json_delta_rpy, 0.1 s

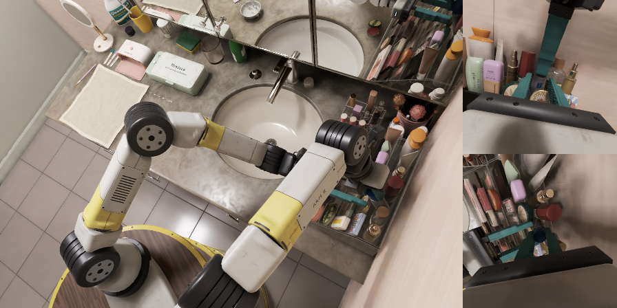R 764 -140 1058, 17 -28 -95, 42 -85 32, 26. L 757 -128 1020, 50 -87 -3, -87 -50 0, 39. Camera 531 -258 1937, 2 44 -90, 80 -54 -25

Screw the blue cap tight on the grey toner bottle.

{"right": {"grip": 0.00}, "left": {"position": {"x": 2.6, "y": -4.4, "z": -0.6}}}
